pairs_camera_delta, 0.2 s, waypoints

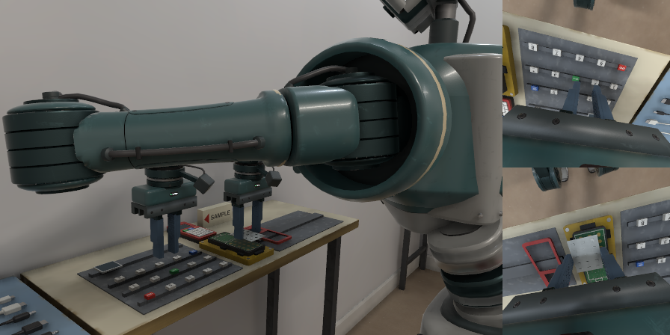R -8 140 889, -2 98 17, -64 12 -76, 49. L -156 148 729, -3 98 18, -65 12 -75, 23. Base. Camera 341, 2 -98 -17

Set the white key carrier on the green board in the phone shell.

R: position x=-7 y=+7 z=-9 rotation rx=-0.2 ry=-0.1 rz=+0.3 grip=-4 | L: position x=+0 y=+0 z=+0 | base forward=+0 left=+0 turn_left=+0.0
